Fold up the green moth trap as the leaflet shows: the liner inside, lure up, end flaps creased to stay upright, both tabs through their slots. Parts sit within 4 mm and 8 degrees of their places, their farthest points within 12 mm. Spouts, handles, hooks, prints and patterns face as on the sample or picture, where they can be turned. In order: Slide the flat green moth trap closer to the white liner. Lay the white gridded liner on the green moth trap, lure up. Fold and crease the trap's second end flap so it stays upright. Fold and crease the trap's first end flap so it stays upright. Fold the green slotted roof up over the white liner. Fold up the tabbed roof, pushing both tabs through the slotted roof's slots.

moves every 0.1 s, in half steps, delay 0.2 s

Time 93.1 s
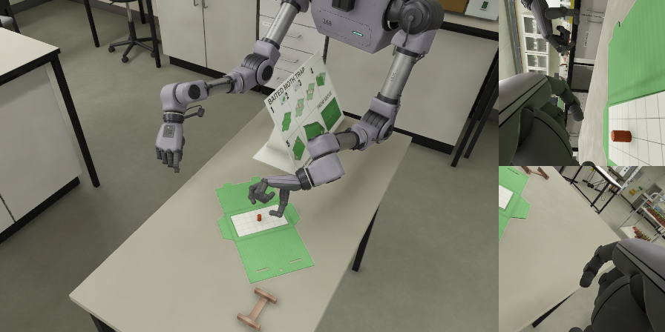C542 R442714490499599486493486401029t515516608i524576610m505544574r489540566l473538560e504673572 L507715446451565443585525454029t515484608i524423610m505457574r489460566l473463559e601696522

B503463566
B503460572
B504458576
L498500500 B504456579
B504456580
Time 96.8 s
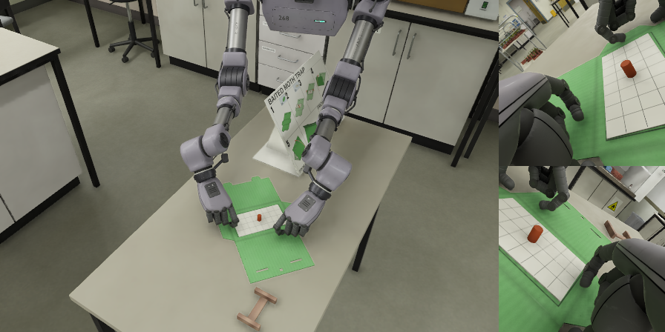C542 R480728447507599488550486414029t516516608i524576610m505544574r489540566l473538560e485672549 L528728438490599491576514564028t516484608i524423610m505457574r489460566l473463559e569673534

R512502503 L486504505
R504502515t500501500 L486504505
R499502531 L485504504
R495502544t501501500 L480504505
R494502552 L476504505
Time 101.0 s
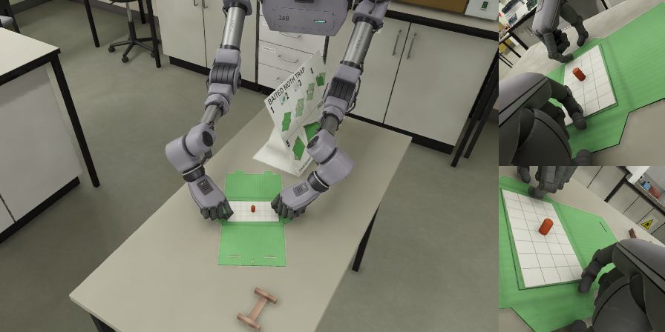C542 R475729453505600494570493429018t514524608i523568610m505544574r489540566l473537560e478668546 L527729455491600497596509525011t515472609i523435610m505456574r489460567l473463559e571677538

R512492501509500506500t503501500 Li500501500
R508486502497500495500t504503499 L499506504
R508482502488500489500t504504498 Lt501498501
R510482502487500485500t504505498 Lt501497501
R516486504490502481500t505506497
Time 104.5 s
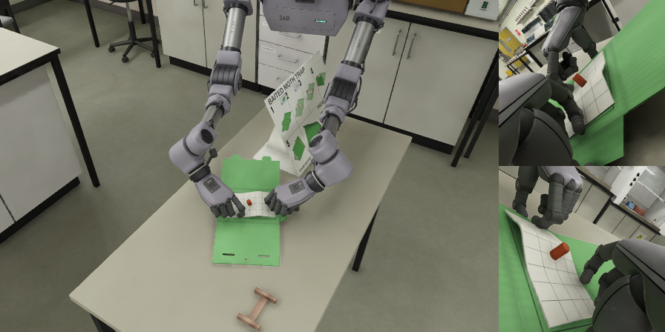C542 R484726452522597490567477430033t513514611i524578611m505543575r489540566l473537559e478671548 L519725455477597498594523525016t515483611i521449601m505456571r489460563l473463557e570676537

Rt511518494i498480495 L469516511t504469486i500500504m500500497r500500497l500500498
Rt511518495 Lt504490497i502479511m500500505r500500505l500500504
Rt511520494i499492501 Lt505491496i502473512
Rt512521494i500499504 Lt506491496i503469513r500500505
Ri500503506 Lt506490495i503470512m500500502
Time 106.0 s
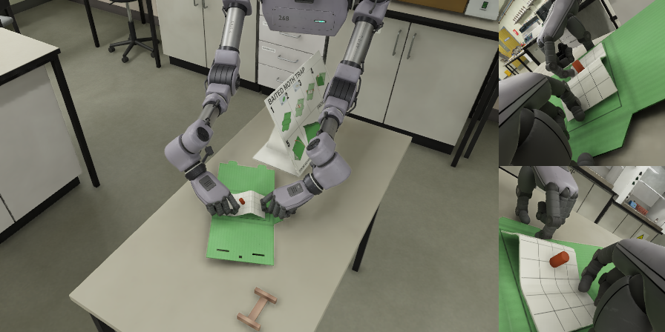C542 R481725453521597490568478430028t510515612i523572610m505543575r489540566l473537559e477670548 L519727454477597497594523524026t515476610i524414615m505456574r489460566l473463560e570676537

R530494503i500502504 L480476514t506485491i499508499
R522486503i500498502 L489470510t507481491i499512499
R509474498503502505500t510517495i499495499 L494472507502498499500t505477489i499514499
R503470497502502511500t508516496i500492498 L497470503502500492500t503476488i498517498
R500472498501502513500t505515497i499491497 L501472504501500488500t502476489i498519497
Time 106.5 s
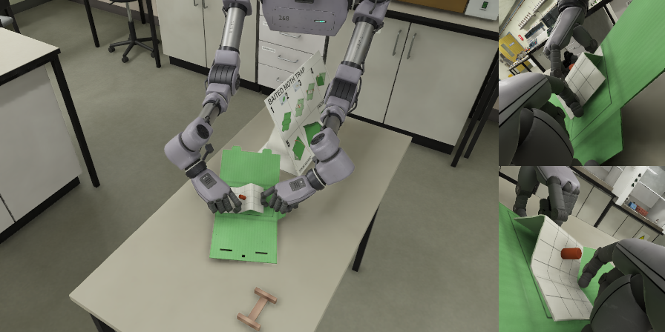C542 R481721454523597492568478430029t520517608i524578614m505543575r489540566l473537559e477671548 L520721455473596497593527525030t518482611i524418614m505456574r489460566l473463560e571678538

R502480500501502513500t505514498i499491497 L499476504499500487500t502478490i499514496
Rt504514499i499490496 L495486503t502482493i499510496
Rt503513499i499490496 Lt501485495
Rt502513499i499491497 Lt501488497i500499500
R504502501501502502500t501509498 Lt500496500i500496501
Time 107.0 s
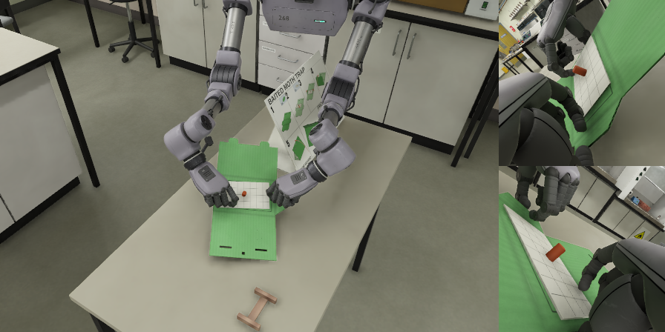C542 R480717453516598492569483430020t522522609i523570610m505543575r489540566l473537559e478671549 L521717456480598497595520524000t518463603i522440608m505456574r489460566l473463560e569677539

Rt499507497i499493498 Lt499502502
Rt498505497 Lt499504502i500498501
Rt497504498 Lt499506503
Rt496504498 Lt499506502
Rt496504498 Lt499507503
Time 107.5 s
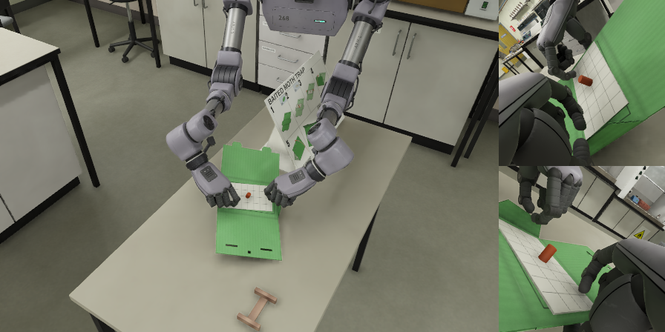C542 R481717453515598492569483429017t520523610i523567609m505543575r489540566l473537559e479672549 L520717456480598497595520525001t517463605i522436609m505456574r489460566l473463560e569677539

Rt496504497i500497500 Lt499506502
Ri500499501
hold
Rt499504498i500501502
hold
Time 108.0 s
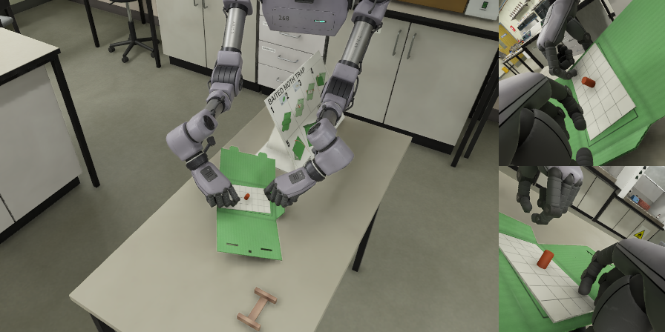C542 R480717453515599492569484429016t515523609i523565608m505543575r489540566l473537559e479672549 L520717456480598497595520525010t516471608i522436610m505456574r489460566l473463560e569677539

Rt500504498i500501502
R500502500500500500500i500502503
R498508501497500497500
R496514501494500492500t501504497i500503502
R493520502490500489500
R494522501488502489500t502503497
R496522501488502489500t502502498
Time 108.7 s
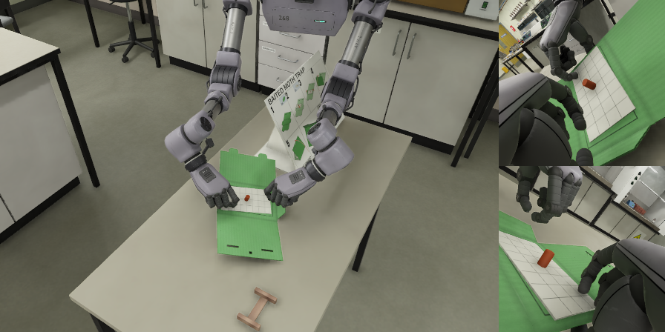C542 R480719453520597488568477430016t514525608i523568610m505543575r489540566l473537559e477673550 L520717456480598497595520525010t516471608i522436610m505456574r489460566l473463560e569677539

R496518501488502489500
R494514501490500489500
R491510502490500491500t501502499
R489504502490502491500
R487502503490502491500t501502500i500499500
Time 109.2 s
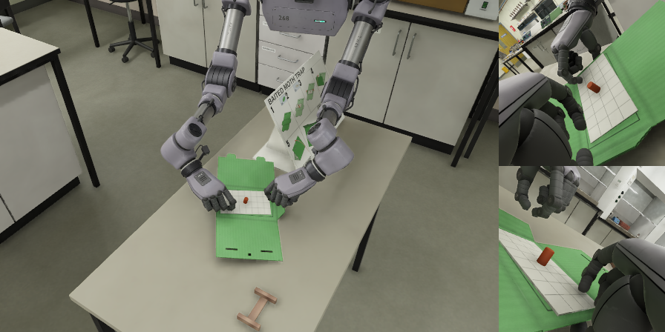C542 R479723453529593479564464432017t515525607i523570610m505543575r489540566l473537559e474675553 L520717456480598497595520525010t516471608i522436610m505456574r489460566l473463560e569677539

R485500501494500492500t501501500i500498500
R482498500495500497500 L500500500
R482496498
R484500500i500498499
Rt500501500
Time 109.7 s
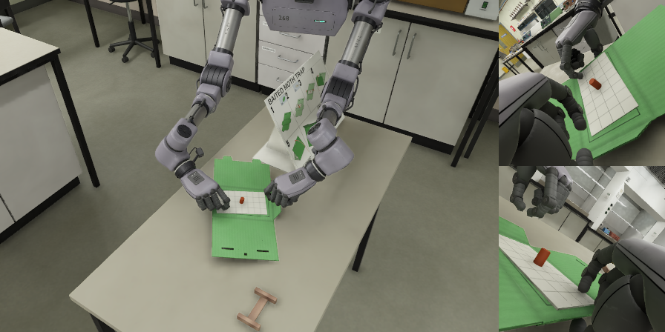C542 R475723453534590472562456435016t516525608i523569611m505543575r489540566l473537559e469675555 L520717456480598497595520525010t516471608i522436610m505456574r489460566l473463560e569677539

R494500501i500498499
hold
Rt500501500
Rt500501500
R500504500500500498500t500501500
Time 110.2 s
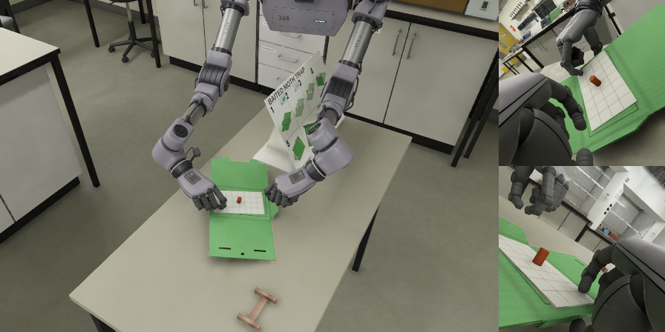C542 R473723453534590472562456435016t516525608i523568610m505543575r489540566l473537559e468675555 L520717456480598497595520525010t516471608i522436610m505456574r489460566l473463560e569677539

R502508500t500501500
R500510500499500498500t500501500
R500508500497500497500t500500499i500499499
R496506501495500497500
R494500501495500497500
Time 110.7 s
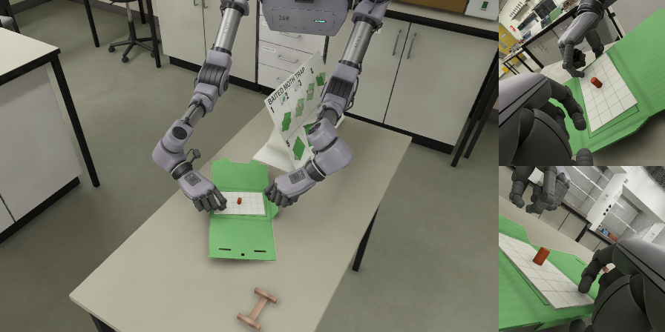C542 R474724453536589471561455435017t516524609i523568610m505543575r489540566l473537559e467674554 L520717456480598497595520525010t516471608i522436610m505456574r489460566l473463560e569677539

R490496500
R488492499502500500500t500501500
R487490503508498508500i500501501
R490490508514496518500
R495492511519494523500
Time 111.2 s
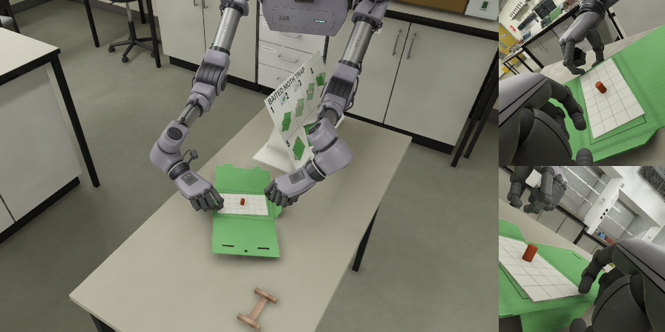C542 R471724453536588470560453436016t516525608i523567609m505543575r489540566l473537559e466673554 L520717456480598497595520525010t516471608i522436610m505456574r489460566l473463560e569677539

R497492512521494526500
R497490512522492528500
R497490512522492528500
R498494510517494523500
hold
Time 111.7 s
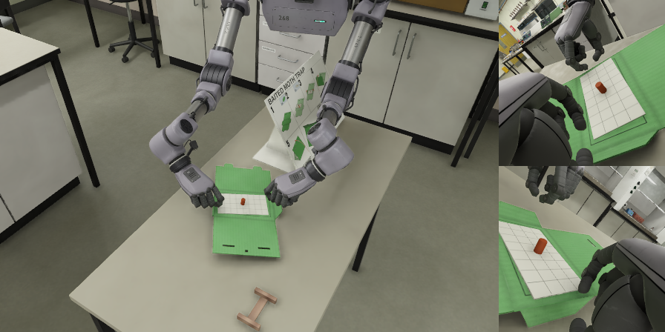C542 R469722457515598489572482434016t516525608i523568610m505543575r489540566l473537559e471672551 L520717456480598497595520525010t516471608i522436610m505456574r489460566l473463560e569677539

hold
R500500500
hold
hold
R511504505500502500500 L496500501494506499500t500501500i500499500
R518508509 L490498500488514499500t500504500i501496500
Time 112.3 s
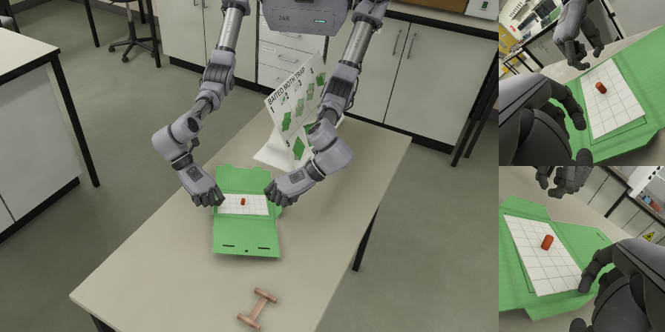C542 R469721458510599493574488434016t516525608i523568610m505543575r489540566l473537559e472671550 L520717456480598497595520525010t516471608i522436610m505456574r489460566l473463560e569677539

R517510508500502500500 L485498501481520502500t500508500i501492500
R507510504 L484498498477522501500t500509501i501490500
R506508499 L482498500477522501500t500511502i501489502
R510508500 L484498500477524501500t500511506i501489507
R514510501 L484500500477524503500t500512511i501491510
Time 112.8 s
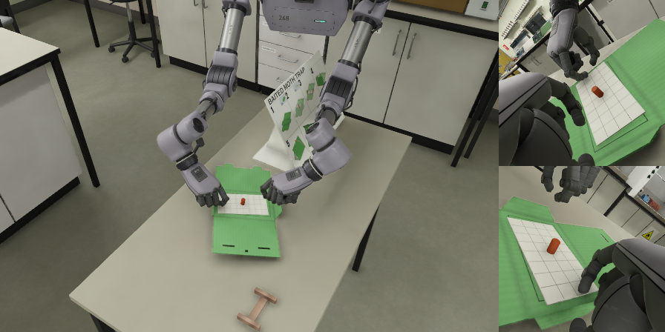C542 R472723459510599493573488433016t516525608i523568610m505543575r489540566l473537559e474674552 L518716455479597488597522510021t516478608i523428610m505456574r489460566l473463560e568676539

R514512501 L484500500477524503500t500511513i501490513
R512514503 L484498500475524500500t500511510i501490509
R508516502i500501501 L484498500475524500500t500508505i501492505
R508516502 L484498500477522501500
R506518501 L484500498477524501500i500499500
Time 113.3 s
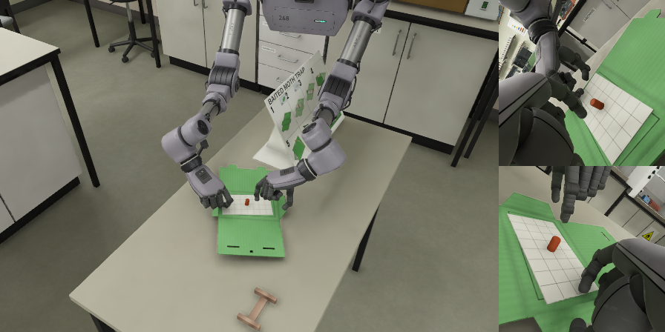C542 R475725459510599493573487433016t516525608i523569609m505543575r489540566l473537559e477675553 L513716455474592471596522482050t515498624i525409625m505456574r489460566l473463560e566676539

R504518501 L484498498477524501500
R502514499 L484500498477524503500
R502508500 L484500500477522503500
R502504500t500499501 L486500499477522501500
R499496496t499499501 L486500499477524501500
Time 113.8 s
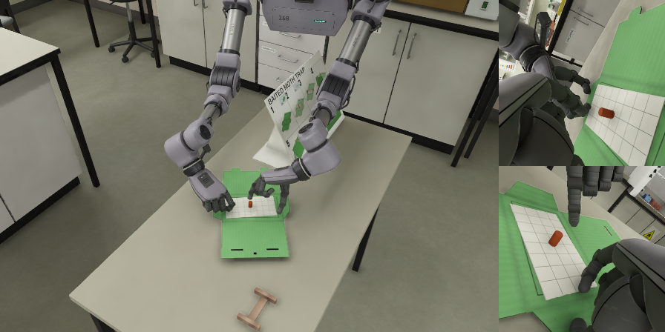C542 R476729459510599493573488433016t516525608i523569610m505543575r489540566l473537559e477675552 L508715454465584459589517458054t515501625i525407626m505456574r489460566l473463560e565674538

R492490490 L486500499477524501500
R481490483 L484498496477524501500
R476498482 L482498498477522501500
R479508487503500505500 L486500497479520501500
R489512495504500509500 L490500500485516501500
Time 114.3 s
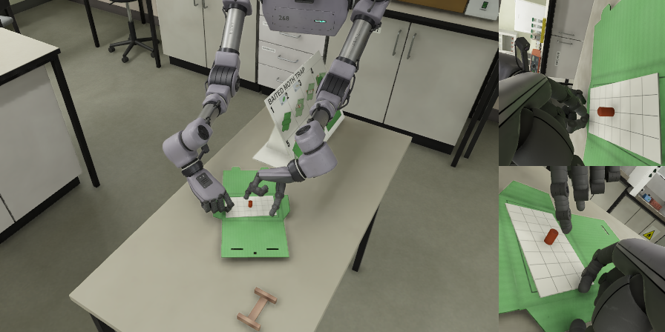C542 R473727457510599493573488433017t515524608i523569610m505543575r489540566l473537559e475671549 L504715453455574451578506438054t515501625i525407626m505456574r489460566l473463560e564672536

R499510498i500499500 L496500499492508500500
R500506500501500504500
hold
hold
hold
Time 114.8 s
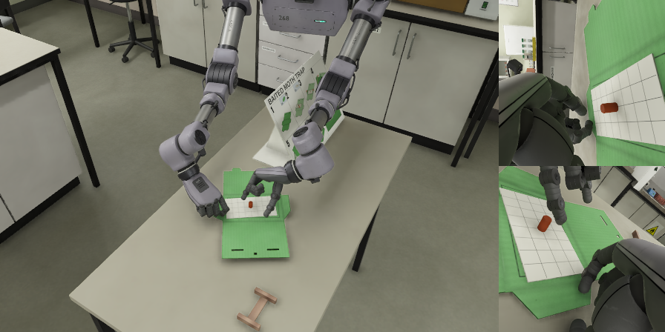C542 R471729456506600495574492433017t515524608i523568610m505543575r489540566l473537559e475668547 L502715453450569448572500431054t515501625i525407626m505456574r489460566l473463560e564671535

L501516502
L503530503
L505536503
L506532501
Rt501500500 L510520502
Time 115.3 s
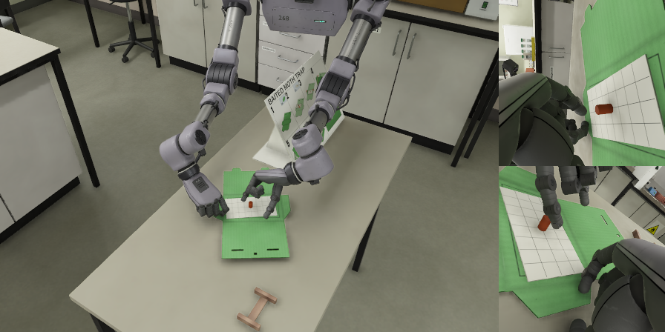C542 R471729456505600495574493433017t515524608i523568610m505543575r489540566l473537559e475669547 L502718453450569448572500431054t515501625i525407626m505456574r489460566l473463560e564671535

L513508499
L515500499
Ri500501500 L513498499
L508500500
L502500500
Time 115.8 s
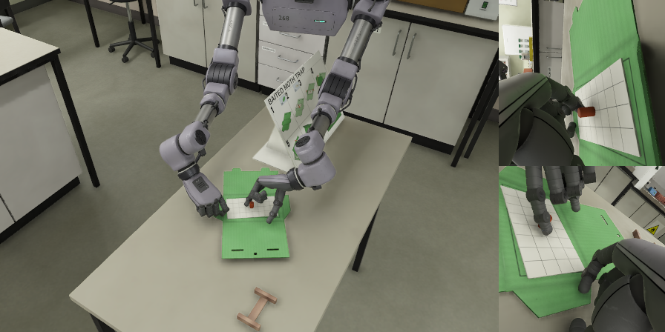C542 R471729456505600495574493433016t516525608i523568610m505543575r489540566l473537559e475669547 L505722453450569448572500431054t515501625i525407626m505456574r489460566l473463560e566672535

L496494501
L494486501
Rt499499501 L503476495500494500500
L516472485500486500500
L531482473502476499500
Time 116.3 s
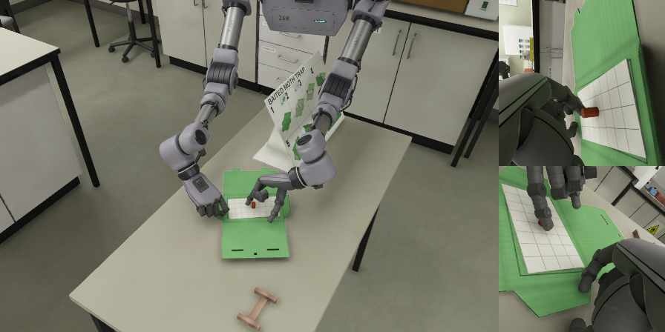C542 R471729456505600495574493433016t516525608i523569610m505543575r489540566l473537559e475669547 L505720453451569448573500431054t515501625i525407626m505456574r489460566l473463560e566673536

L540496464502470499500
L540514462502470499500
L534528469500474500500
Ri500499500 L523532483500484500500
L507522496
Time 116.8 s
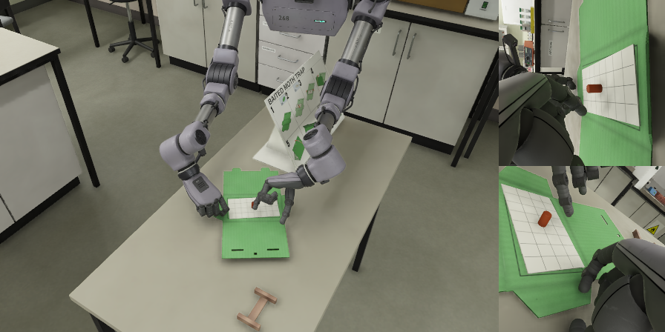C542 R471729456505600495574493433017t515525608i523569610m505543575r489540566l473537559e475669547 L513718446462571440585501447054t515501625i525407626m505456574r489460566l473463560e568675537

L500512500
L500504500
hold
hold
R504502493 L502506500
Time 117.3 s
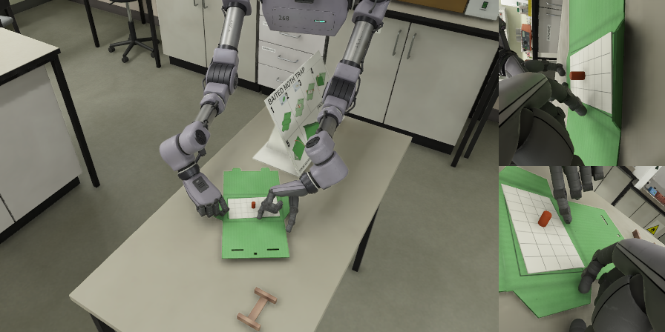C542 R471729456505600495574493433016t515525609i523568609m505543575r489540566l473537559e475669547 L516723443467571438588501453054t515501625i525407626m505456574r489460566l473463560e570676537

R507502487 L504512501
R512502484i500501500 L504514501
R514502487 L504516501
R515504491
R515504497
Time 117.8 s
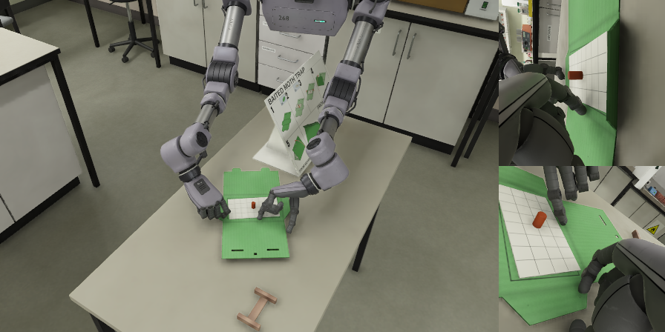C542 R472729453505600495574493433017t515524609i523568609m505543575r489540566l473537559e476666544 L516724443466570438588501453055t515501625i525406625m505456574r489460566l473463560e570676537

R518504502 L501514504499498496500i500503501
R519502505502500500500t501501500
R517500504508500508500
R516498502515500514500 Li500502500
R514492501508500508500t504502499
